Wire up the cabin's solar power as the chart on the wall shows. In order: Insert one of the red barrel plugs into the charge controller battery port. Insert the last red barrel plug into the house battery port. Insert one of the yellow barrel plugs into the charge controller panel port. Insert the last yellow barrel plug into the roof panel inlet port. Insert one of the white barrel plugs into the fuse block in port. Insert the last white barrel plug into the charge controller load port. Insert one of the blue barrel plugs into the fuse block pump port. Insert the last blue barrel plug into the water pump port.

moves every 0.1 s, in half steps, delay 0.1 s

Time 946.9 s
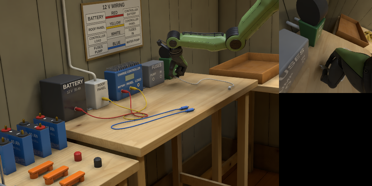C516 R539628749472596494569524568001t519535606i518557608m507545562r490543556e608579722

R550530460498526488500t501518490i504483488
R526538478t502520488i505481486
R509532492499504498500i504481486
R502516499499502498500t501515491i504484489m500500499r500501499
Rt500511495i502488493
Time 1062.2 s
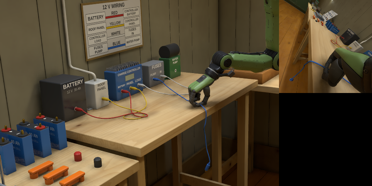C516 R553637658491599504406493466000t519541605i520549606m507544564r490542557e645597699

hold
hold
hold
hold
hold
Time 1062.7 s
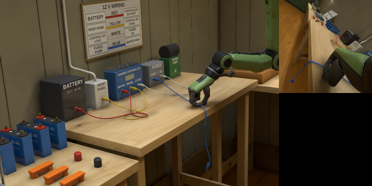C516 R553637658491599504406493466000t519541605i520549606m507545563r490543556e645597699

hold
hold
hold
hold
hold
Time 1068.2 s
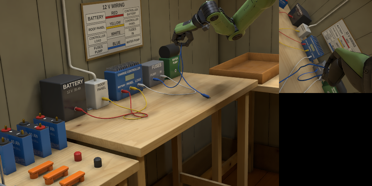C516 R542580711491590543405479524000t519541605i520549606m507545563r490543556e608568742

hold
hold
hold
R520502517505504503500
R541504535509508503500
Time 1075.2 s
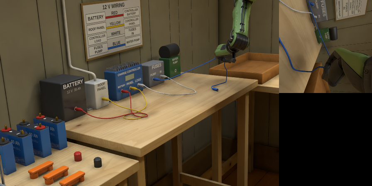C516 R603615761532573560424482562000t518541605i520549606m507545563r490543556e631533765

R510578499468502500500
R508568498472500499500
R503554497480500498500
R499540498489502497500
R499522498
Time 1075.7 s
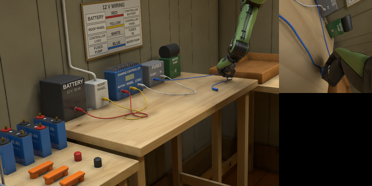C516 R606634760534585541425498566000t518541605i520549606m507545563r490543556e640539764

R499506498498500501500
hold
hold
hold
hold
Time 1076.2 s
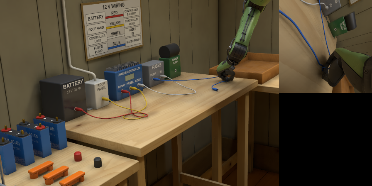C516 R605635760534585539426499567000t518541605i520549606m507545563r490543556e641540764

hold
Rt502515491i503487489m500500502r500499502
Rt500499499i500506498m500499507r500499505
Rt498486501i497520501m500499507r500498509
Rt499482502i497521502m499500506r500498507
Rt499482502i497518502m499500506r500499505
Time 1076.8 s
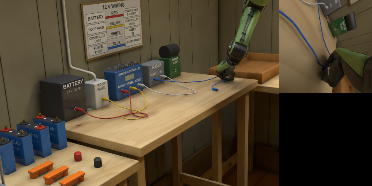C516 R605635760534585539426499567010t517530606i518565607m506544571r490541564e641540764

R500500500t500491500i498511500m500500506
Rt500498500i499507500m500500504
R500496500t500501500
R500476500508498499500t500502500i500501500
R494456496515496499500i500499500
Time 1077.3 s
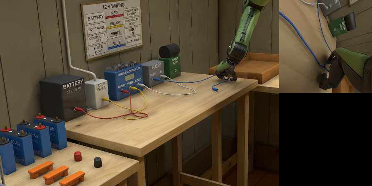C516 R605633761534584541425497566023t517523606i516576607m506544577r490540566e639539764

R467450475511486501500i500498500m500499499
R439456455499472503500i500497500
R420476434484460501500i500496500m500499498
R413496419473454500500
R411506409466452500500i500497500m500500499
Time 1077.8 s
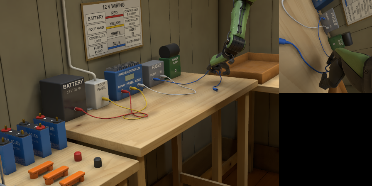C516 R589625747521588543410500544019t517524606i517572607m506543575r490540566e623531765

R417506405464450499500
R423506405466450498500m500501500
R429506410466450498500
R435506418466452498500
R440504427466454498500
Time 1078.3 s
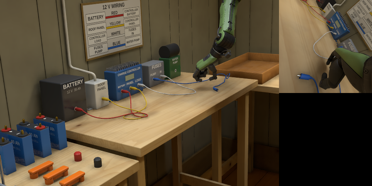C516 R569627723507598521400508498018t517524606i517570608m506544574r490540566e610525762

R442504433461454498500
R447502441458454499500
R462502460454462496500
R480502483453472490500
R502504508451478484500
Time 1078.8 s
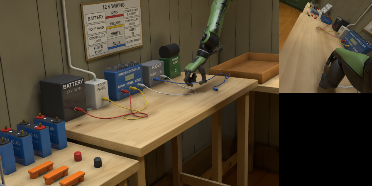C516 R558627709510598485409503460019t517524606i517570608m506544574r490540566e606523761

R523500526453482479500
R535492537460480479500
R538480540465474484500
R535472535472472490500
R526470529478474497500
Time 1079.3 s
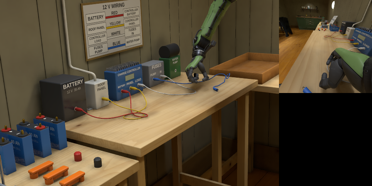C516 R566624717531585457420499441019t517524606i517570608m506544574r490540566e608524762

R520484523486482502500
R514498518496490506500
R509504510499496504500
hold
hold
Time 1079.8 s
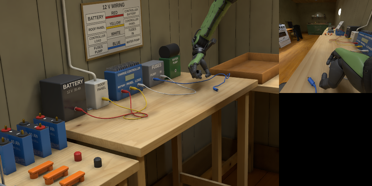C516 R569622721532584455425493434019t517524606i517570608m506544574r490540566e609525762

hold
hold
B500500498
B500500489
B500500473
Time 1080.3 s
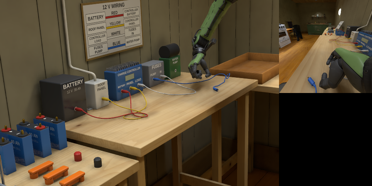C516 R570622721532584455425493435019t517524606i517570608m506544574r490540566e610525763

R501500502 B500500460
R503500503 B500500460
B500500474
R499500498
R496500495
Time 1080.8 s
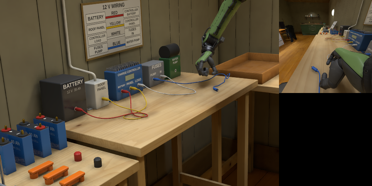C516 R579622732526583452418493443019t517524606i517570608m506544574r490540566e623525769

hold
hold
hold
hold
hold
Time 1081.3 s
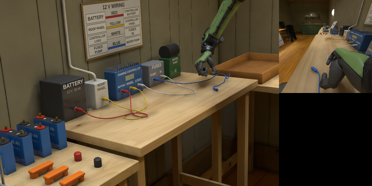C516 R578622732527584452418493443019t517524606i517570608m506544574r490540566e622525768

hold
R505512482503504503500t500502500i500498500
R510524465505510506500t501511497i502490496m500500498r500500498
R511530456509514505500t500503499i500497499m500500499r500500499
R510530458514516502500t501511496i502490496m500500498r500500498
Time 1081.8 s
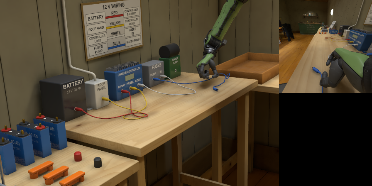C516 R579626726521586454415493448009t517530605i518564605m506544573r490540565e626528769

R508528464517516499500t500497502i499502502m500500501r500500501
R506522471519514498500t500502500i500496500m500499500r500500499
R505516478521512497500t500494503i499505503m500500502r500500501
R504514485519512498500t500496501
R502510490518510501500
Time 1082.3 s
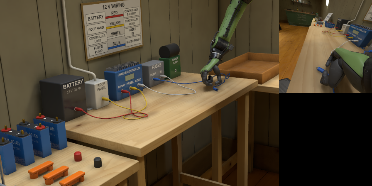C516 R581632719518593467409502459011t518528606i518565608m506543574r490540565e628528769

R503508492516510501500
R503506492514510502500
R504506494513510505500
R504508494510508508500
R504510494505508511500
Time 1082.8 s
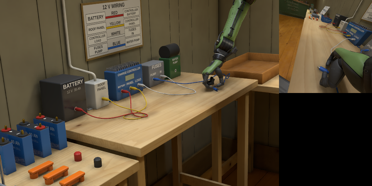C516 R581635718512597478406504467013t518527606i517566608m506544574r490540566e633531769

R503510497501506511500
R502510499500504509500
R500510500499504507500
R499510498499502507500
hold
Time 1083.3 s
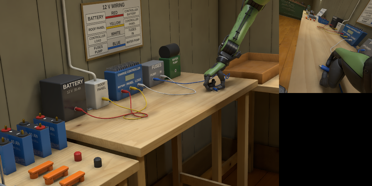C516 R581637717503597477404496471013t517527605i517566608m506544574r490540566e643539767

Rt500504501i500496500
Ri500495500
Ri500495500
R501504502t500503501i501495500
Ri501495500
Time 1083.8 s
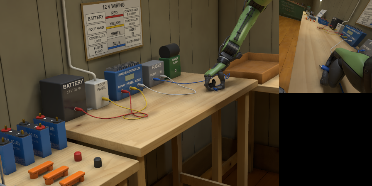C516 R582637717502597477404496471006t518531605i518561608m506544574r490540566e643540767

Rt500502501i501495500
Rt500503501
Rt500504499i500495497m500500499
Rt501513494i502487491m500500497r500500498
Rt503521487i505479484r500500497
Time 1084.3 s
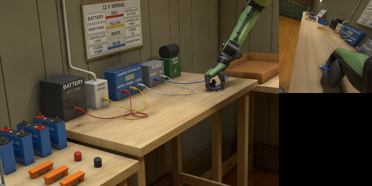C516 R582637717502597477404496471001t518534605i519557608m506544573r490540565e644540767

Rt503523486i505478482m500500497r500500497
Rt503524486i503476483m500500497r500500497
Rm500500497r500500497
Rm500500497r500500497
Ri505476482m500500497r500501497
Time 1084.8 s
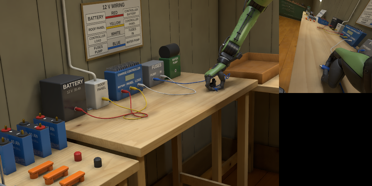C516 R582637717502597477404495471000t518535605i519556607m506544568r490540560e644540767

R499500503
R499494503502498495500m500500497r500501498
R498486501502498490500
R497480499505498487500t503520488i504479485m500500497r500501498
R497478497510500484500t503516491i504482489m500500497r500501498
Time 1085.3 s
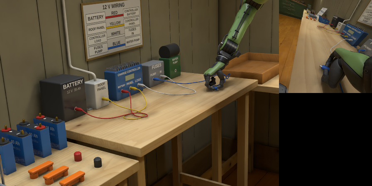C516 R581635717508597479405502470000t517535605i519556608m506544564r490542557e636534769

R497482497516504486500t502512494i503486492r500501498
R496484500519510494500t502510495i503488493m500501499r500501499
R494484505522514499500i503487492
R492480510522520501500
R486476517524532504500
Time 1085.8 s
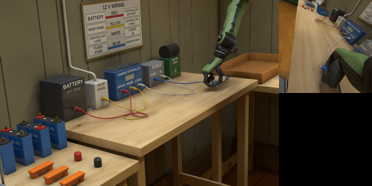C516 R580631718513599493403512479001t518535606i518557608m506545562r490543555e626527769

R477470526521542508500
R470468536516552510500t501512493i503486491m500500501
R464470543509558516500t502515492i504484489r500500501
R463472543502560519500t502517490i504482487e497502499
R465474544497560521500t503520488i505480485e493500499
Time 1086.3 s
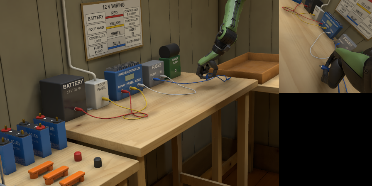C516 R571623729502600502405501531001t518535605i518556608m506545563r490543556e622525768

R462474546494560525500t503522486i505478483e502506499
R461474549493558527500t503524484i506476481
R463474550495554528500t503522486i505477483
R462476546499548527500t502518489i504481486m500501499r500500499
R465480540500536520500t502515492i504483489
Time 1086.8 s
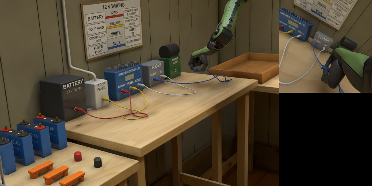C516 R560616741478598503434483574000t518535605i519557608m506545562r490543556e628532768

R470482531502524514500t503518490i504481487
R480488518503512507500t502517490
Rt502513493i503485490
Rt502510495i503487492
hold
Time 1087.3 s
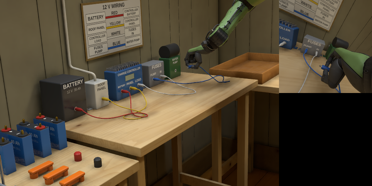C516 R556614746472596507444478580001t518535605i519557608m506546562r490543555e630537767

hold
hold
R499498498
R497498499
hold
R499500498
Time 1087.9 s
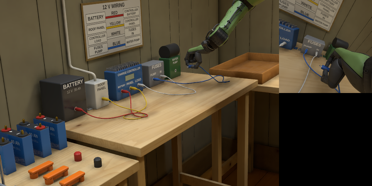C516 R556614746472596507444478580002t518535606i518557608m506546562r490543555e630538767

hold
hold
B500500495
B500500482
R503500501 B500500463
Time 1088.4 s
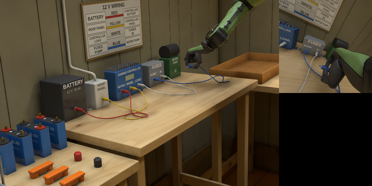C516 R557614746472596507445478581002t518535606i518557608m506546562r490543555e633538768

R504500503 B500500447
R504500503 B500500440
B500500442
B500500451
B500500466
